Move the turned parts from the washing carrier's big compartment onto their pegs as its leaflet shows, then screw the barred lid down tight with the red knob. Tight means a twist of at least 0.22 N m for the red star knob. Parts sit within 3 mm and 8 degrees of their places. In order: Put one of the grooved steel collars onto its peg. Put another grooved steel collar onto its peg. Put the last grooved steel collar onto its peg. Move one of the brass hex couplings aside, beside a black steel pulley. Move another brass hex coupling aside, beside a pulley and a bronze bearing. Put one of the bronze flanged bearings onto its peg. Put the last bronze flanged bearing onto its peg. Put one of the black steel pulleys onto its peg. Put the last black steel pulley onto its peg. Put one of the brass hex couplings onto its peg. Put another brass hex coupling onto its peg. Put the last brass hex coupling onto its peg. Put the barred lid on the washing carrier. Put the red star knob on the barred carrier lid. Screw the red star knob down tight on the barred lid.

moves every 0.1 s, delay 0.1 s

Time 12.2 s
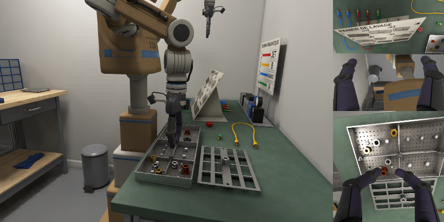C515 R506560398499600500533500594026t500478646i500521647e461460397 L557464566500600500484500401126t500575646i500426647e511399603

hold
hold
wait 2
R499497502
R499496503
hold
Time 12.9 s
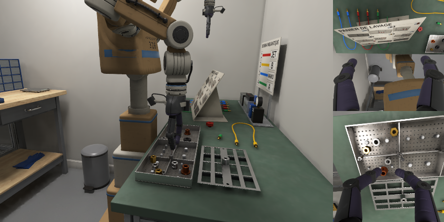C515 R506560398500600500533500594026t500478646i500521647e460461397 L557464566500600500484500401126t500575646i500426647e511399603

hold
hold
R499506500500498500500
R499515500500496500500
R498522500500495500500e511511502
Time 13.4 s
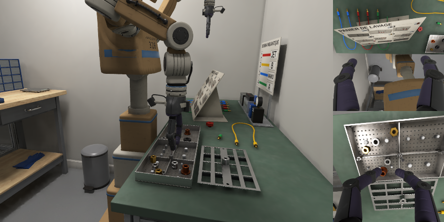C515 R506561399500600500532500595026t500478646i500521647e461461397 L557464567500600500484500401126t500575646i500426647e511398603

R498524499500494500500e510513502
R499522500e510514502
R499517501499498499500e507510502
R498514501e506508502
R499511501e506506502
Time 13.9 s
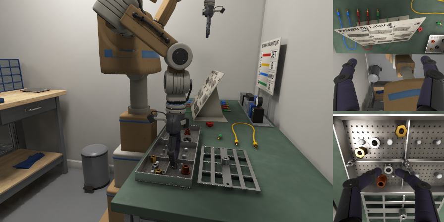C515 R506574398500600500525500597026t500478646i500521647e465467398 L557464566500600500484500401126t500575646i500426647e511399603

R499506501e504506501
R499501501
hold
Rt500505500i500495500
hold
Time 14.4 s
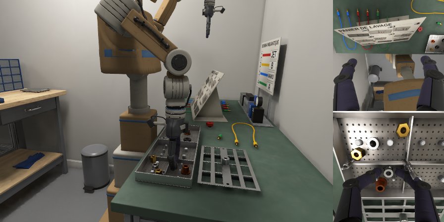C515 R506577398500600500525500597026t500478646i500521647e466468399 L557464566500600500484500401126t500575646i500426647e511398603

Rt500505500i500495500
Rt500506498i500492497
Rt500511495i500483493
Rt500511495
Rt500510496
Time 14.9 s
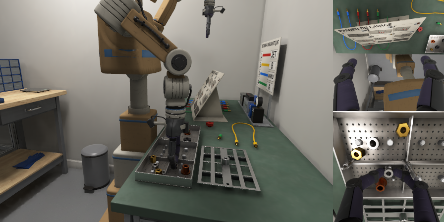C515 R506577398500600500525500597014t500485645i500515646e466468399 L557464567500600500484500401126t500575646i500426647e511398603

Rt500511496i500483493
Ri500482493
R499496501
R499488501i500483493
R499477501t500510496i500484494
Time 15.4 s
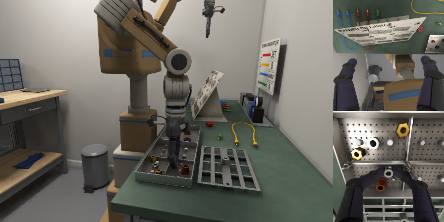C515 R506576398500600500525500597014t500485645i500515646e466468398 L557464566500600500484500401126t500575646i500426647e511398603

R498464504i500486494
R497458507501499501500t500509497i500486495
R497468511501493501500i500487495
R497483515500488501500
R496492517500484501500t500508497i500488495
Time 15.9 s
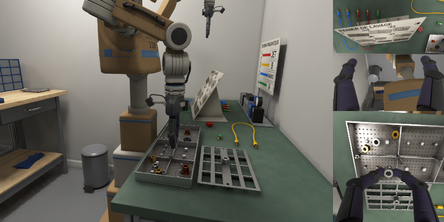C515 R505560401500600500518500598014t500484646i500515646e459464397 L557464567500600500485500401126t500575646i500426647e511398603

R496495516500482500500i500489496
R496496517500482500500t500507497
R496497518500481500500i500490496
R496498519500481500500
R495498520501482500500
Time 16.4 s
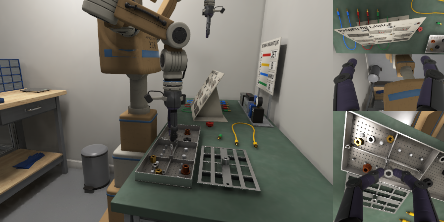C515 R504559409500600500485500599014t500484646i500515646e458463397 L557464567500600500484500401126t500575646i500426647e511398603

R495498520501482500500t500508497i500488496
R495499520500482500500i500488495
R496499520500482500500
R496498520500482501500
R496498520500482500500
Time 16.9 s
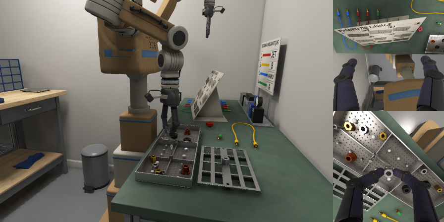C515 R502559419500600500453500588014t500484645i500515646e460464397 L557464567500600500484500401126t500575646i500426647e511398603

R495498519500482500500
R495499519501481500500t500509497i500487495e511497501
R496499518501482500500
R497500515500482500500
R497503513500483500500
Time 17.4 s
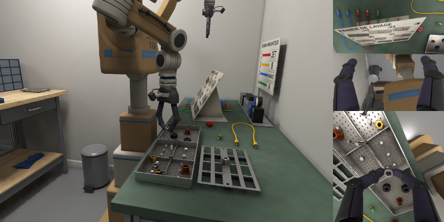C515 R500559428500600500429500570014t500484646i500515646e465463398 L557464567500600500484500401126t500575646i500426647e511399602

R497515513500488500500t500508497i500488496
R496527512500495500500i500489496
R497528508t500507497
R499520503i500490496
R499510501
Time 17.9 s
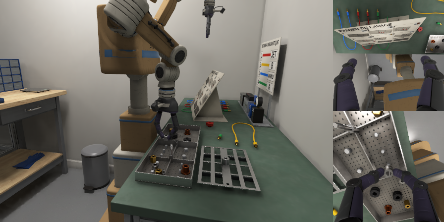C515 R499570434499600500417499556014t500484646i500515646e472468400 L558464567500600500484500401126t500575646i500426647e511399602

hold
Ri500489496
Rt500508497i500488496
R499499501
R499502501
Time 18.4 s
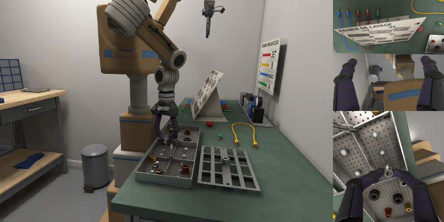C515 R499572434500600500417500556014t500484645i500515646e472469400 L557464567500600500484500401126t500575646i500426647e511399602

R499505501
R499506501
R499506501t500507498i500489496
R499505501i500490496
R499505501t500505498i500492497
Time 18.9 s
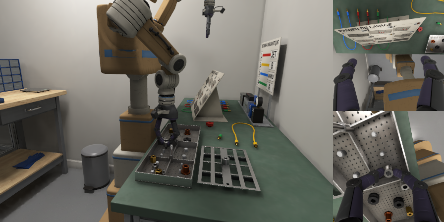C515 R499575434500600500418499557014t500484646i500515646e473470400 L557464567500600500484500401126t500575646i500426647e511399602

Rt500502499i500497499
Rt500499500i500501500
Rt500497500i500503500
Rt500496500i500504500
Ri500504500
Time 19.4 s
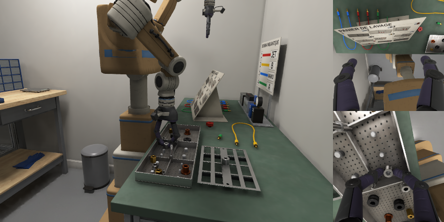C515 R499577434500600500418500557019t500482646i500517646e474471401 L557464567500600500484500401126t500575646i500426647e511399602

Ri500504500
Ri500504500
R498497502i500504501
R498488503i500505501
R498479505499501499500i500505501
R499479508499506499500i500502500
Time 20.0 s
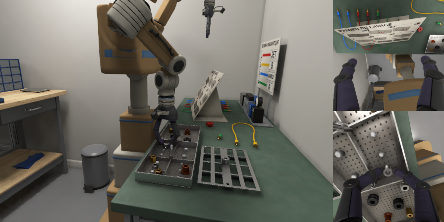C515 R499575434500600500417499557025t500479646i500520646e473470400 L557464566500600500484500401126t500575646i500426647e511399602

R498485510500512500500t500497500i500502500
R498492510500516501500t500496500
R499495508500518501500
R498497507500519500500
R498497508500519500500e507499502
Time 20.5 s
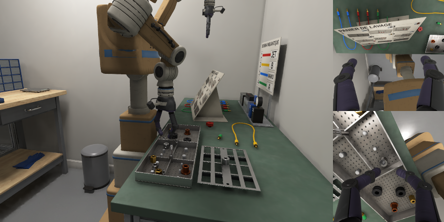C515 R498569438500600500432500573031t500476646i500524646e474469400 L557464567500600500484500401126t500575646i500426647e511399602

R498497509500519500500e510497503
R498498509500520500500e509499503
R498498510500519500500
R497498510500519500500
R497499510500519500500
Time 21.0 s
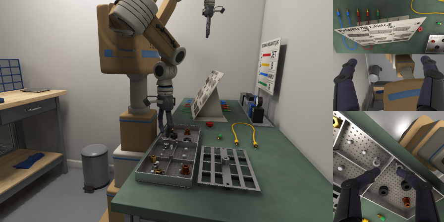C515 R498568442500600500462500593032t500475646i500524646e478469402 L557464567500600500484500401126t500575646i500426647e511399602

R497499510500519500500
R498498510500520500500
R498499509500520500500
R498499507500518500500
R498500506500516500500
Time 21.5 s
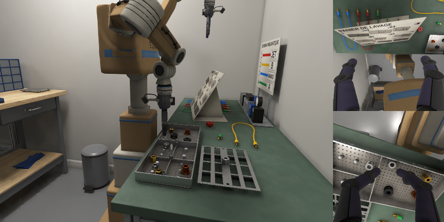C515 R497568446500600500498500600032t500475646i500524647e482470404 L557464567500600500484500401126t500575646i500426647e511398602

R498502507500511500500
R498504508500507500500
R498503506
R499500503
hold
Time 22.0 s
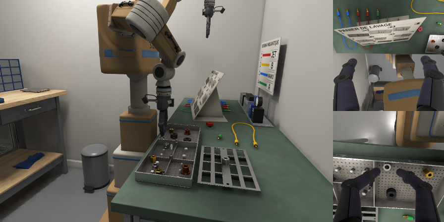C515 R496570449500600500517500599032t500475646i500524647e485472405 L557464567500600500484500401126t500575646i500426647e511398602

hold
R499499502500503500500
R500500502500507500500
R500501502500510500500
R500502502500511500500
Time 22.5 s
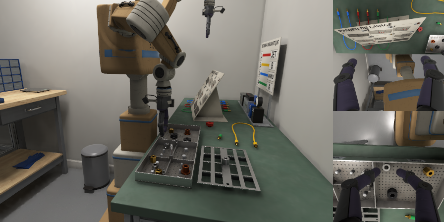C515 R496570450500600500523500597032t500475646i500524647e485473405 L557464567500600500484500401126t500575646i500426647e511398602

R500504501500508499500
R500506501500504499500
R499508501500502500500
R499508502
R500505504
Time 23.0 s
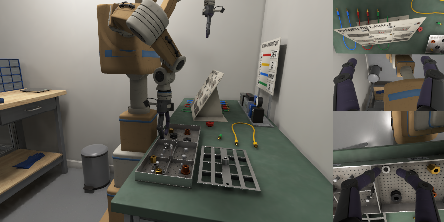C515 R497574450500600500533500594032t500475646i500524647e485475406 L557464566500600500484500401126t500575646i500426647e511398602

R501501506
R502498508
R502498508e511499506
R501498507
R501497507
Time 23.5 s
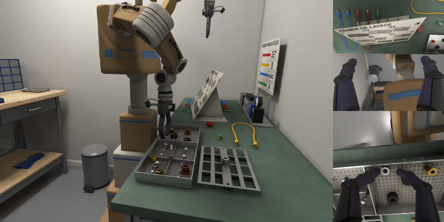C515 R498575453500600500533500594032t500475646i500524647e488476408 L557464567500600500484500401126t500575646i500426647e511399602

R500492504
R499487501
R498487497t500505499i500492498
R498491494t500503500i500498500
R498495496t500507498i500490497
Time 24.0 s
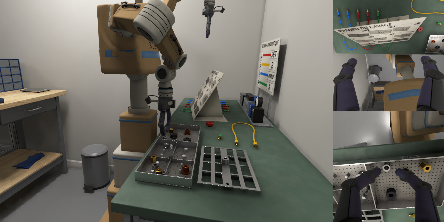C515 R498571453500600500533500594026t500478646i500520646e489474408 L557464567500600500484500401126t500575646i500426647e511399602

Rt500499501i500502501
Rt500498501
hold
hold
R499499501499497500500
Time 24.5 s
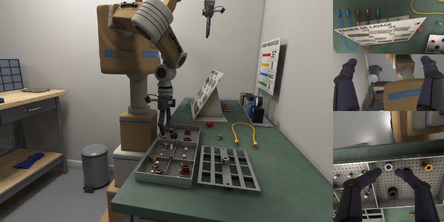C515 R498570452500600500533500594026t500478646i500521646e488473407 L557464567500600500484500401126t500575646i500426647e511399602

R499499501499493500500
R499500501500490500500
R499502502500489500500
R499506502500492500500
R499509501500495500500
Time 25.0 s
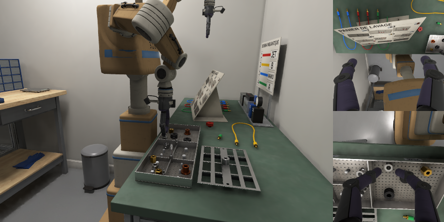C515 R498572452500600500519500598027t500478646i500521647e488473407 L557464567500600500484500401126t500575646i500426647e511399602

R499511501
R500511501
R499507501
hold
hold
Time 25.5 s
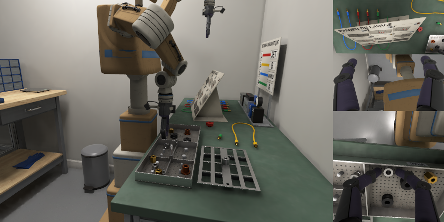C515 R498577452500600500516500599027t500478646i500521647e488477408 L557464566500600500484500401126t500575646i500426647e511399602

Rt500505500i500495500
hold
Rt500505500i500495500
Rt500504499i500495499
Rt500509496i500487495
Rt500512495i500482493
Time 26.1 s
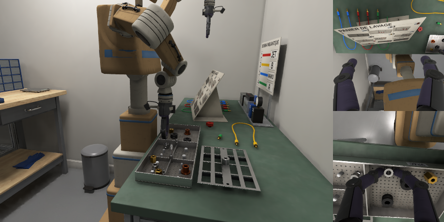C515 R498577452500600500516500599017t500483646i500517647e488477408 L557464567500600500484500401126t500575646i500426647e511399602

Rt500510496i500485494
hold
Rt500509497i500486495
R499497501i500487495
R499488499
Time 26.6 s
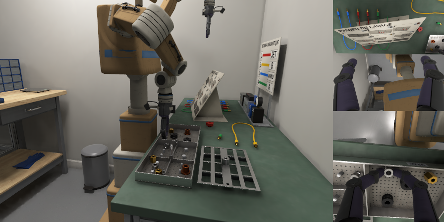C515 R498577452500600500516500599014t500484645i500515646e488477408 L557464567500600500484500401126t500575646i500426647e511399602

R499478495500499499500t500508497i500488495
R498478489500494499500i500489496
R498485485500489500500t500507497
R498491486500484501500i500490496
R499495488499482500500e491492495
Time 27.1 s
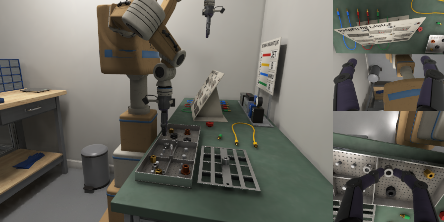C515 R497569446500600500505500600014t500484646i500515646e482472404 L557464567500600500484500401126t500575646i500426647e511399602

R499497489499481500500
R499497489500480500500t500508497i500488495
R498498487500480500500i500487495
R498498485500481500500
R498498484499481500500t500509497
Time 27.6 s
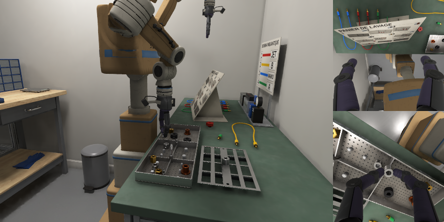C515 R497568439500600500469500595014t500484645i500515646e475469401 L557464567500600500484500401126t500575646i500426647e511399602

R498498484499481500500
R498499484500481500500
R498499484500481499500t500508497
R498498483500480499500
R497498483499480500500t500507497i500489496
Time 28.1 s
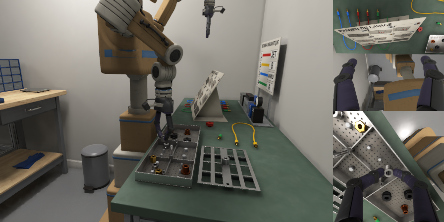C515 R496568430500600500438500579014t500485646i500515646e466467398 L557464567500600500484500401126t500575646i500426647e511399602

R498498483499480500500
R498498484500481500500
R498499485500480500500
R498499487499480500500
R499499490499482500500t500508497i500488495
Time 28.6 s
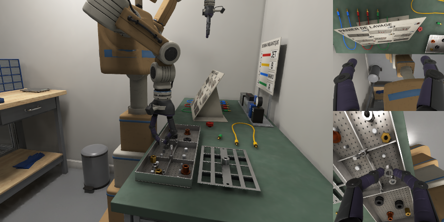C515 R495569421500600500414500551014t500484645i500515646e459466397 L557464566500600500484500401126t500575646i500426647e511399602

R499500492500484499500
R498505491500490499500
R498510490500496500500i500487495
R499507494t500509497
hold
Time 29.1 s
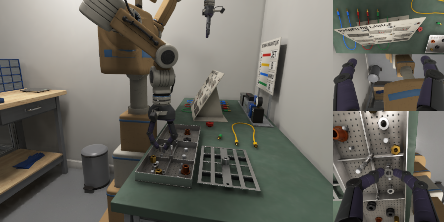C515 R495572415500600501406500533014t500484646i500515646e457467397 L557464567500600500484500401126t500575646i500426647e511399602

hold
hold
R498503501t500508497i500488496
R498508501i500489496
R499510501t500507497
R500508502t500505498i500492497
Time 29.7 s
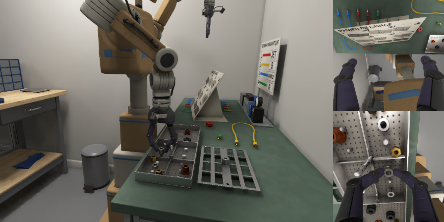C515 R495574415500600500406500533014t500484646i500515646e458468397 L557464567500600500484500401126t500575646i500426647e511399602

R499504502t500502499i500497499
Rt500499500i500501500
R498499501t500497500i500503500
Rt500496500i500505500
hold
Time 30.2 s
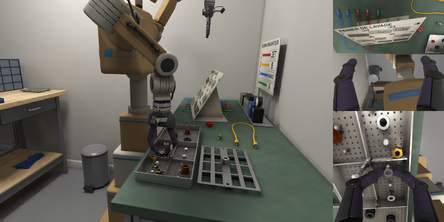C515 R495577415500600500406500533017t500483646i500516646e460469398 L557464567500600500484500401126t500575646i500426647e511399603

Ri500506501
Ri500506501
R498497501i500507501
R498489501i500508501
R498479500
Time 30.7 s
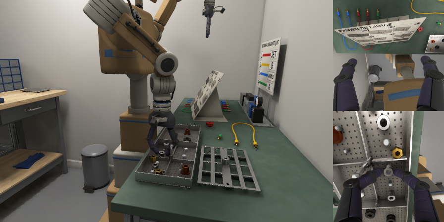C515 R495576415500600500406500533023t500479646i500519646e460468398 L557464566500600500484500401126t500575646i500426647e511399603

R498469495499499500500t500499500i500502501
R497465490499497500500i500499500
R497474490500491500500i500498500
R498486491500485500500
R498493491500483500500
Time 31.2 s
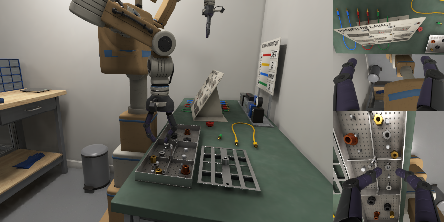C515 R494563411501600500403501525027t500478646i500522647e451465397 L557464567500600500484500401126t500575646i500426647e511399602

R498495491500482500500
R497496490500482501500
R496496489500482500500
R496497488499482500500
R496499488499482500500
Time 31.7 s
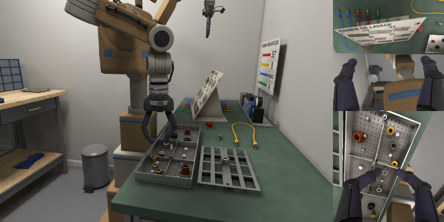C515 R493561405500600501400500492027t500478646i500522647e447465397 L557464567500600500484500401126t500575646i500426647e511399602

R496500489500482500500
R497500490500483500500
R497500491500483500500
R497502492500483500500
R497508490499486499500
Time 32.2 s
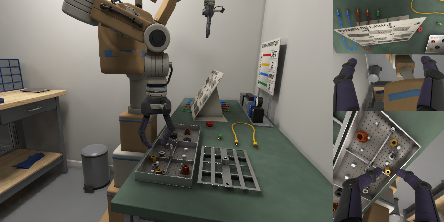C515 R492562399500600501409500460027t500478646i500522647e446464397 L557464566500600500484500401126t500575646i500426647e511399602

R496514487499491500500
R497517491500495500500
R498516497
R499509500
R499502501
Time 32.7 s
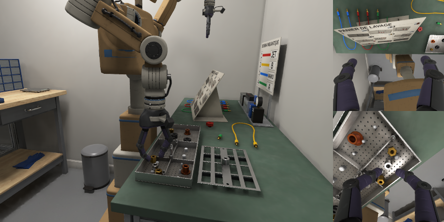C515 R491570394499600501414500449027t500478646i500522647e448466397 L557464566500600500484500401126t500575646i500426647e511399603

hold
hold
R500505501
R501512501499500500500
R500514501
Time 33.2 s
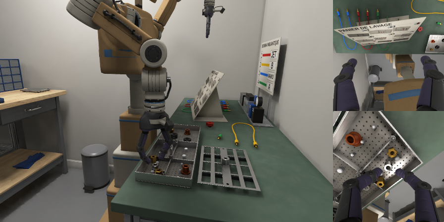C515 R491573394500600501414500449027t500478646i500522647e449466397 L557464567500600500484500401126t500575646i500426647e511399603

R499511501
R499506501500500499500
hold
hold
Rt500504500i500495500
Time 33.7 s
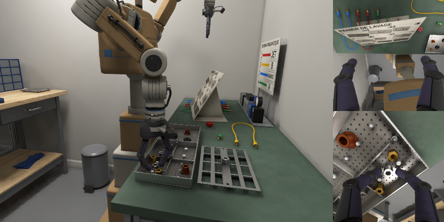C515 R491577394500600500414500449027t500478646i500522647e452468397 L557464567500600500484500401126t500575646i500426647e511399603

hold
Rt500504500i500495500
Rt500503499i500495498
Rt500510496i500485494
Rt500516493i500477489
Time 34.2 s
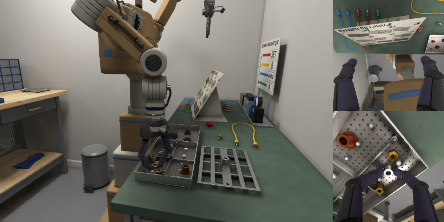C515 R491577394500600500414500449016t500483646i500516646e452468397 L557464567500600500484500401126t500575646i500426647e511399603

Rt500517493i500476489
hold
Ri500477490
Rt500515494i500478490
Rt500514494i500479490
R499497502t500513495i500480492
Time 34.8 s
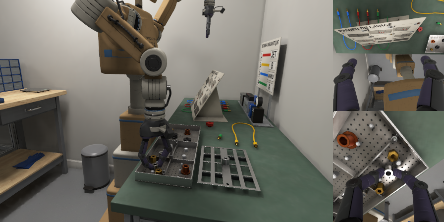C515 R491577394500600500414500449013t500485645i500515646e452468397 L557464567500600500484500401126t500575646i500426647e511399603

R500489503t500512495i500481492
R500481506i500482492
R503479519t500511496i500483493
R506481533i500484493
R509487544
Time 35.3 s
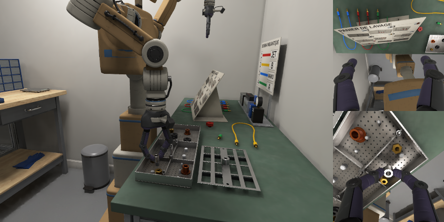C515 R492570399501600500414500449014t500484645i500515646e449466397 L557464566500600500484500401126t500575646i500426647e511399603

R509494548t500510496i500485494
R509499547i500486494e529501500
R507502542
R505506529i500487495
R501510517t500509496
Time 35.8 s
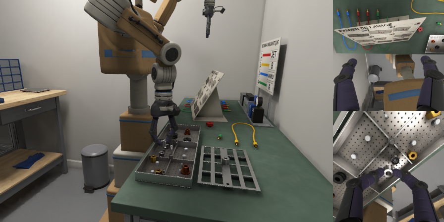C515 R497569420500600499414500449014t500484645i500515646e460467397 L558464567500600500484500401126t500575646i500426647e511399602

R500507507
hold
hold
Rt500510496i500485494
R499499501
R499503501
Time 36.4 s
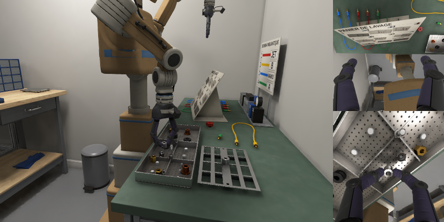C515 R497572425500600500414500449014t500484645i500515646e464468398 L557464566500600500484500401126t500575646i500426647e511399602

R499507500
R499509500
R499508501t500508497i500489496
R499504502t500503499i500496499
R500500501t500499500i500501500
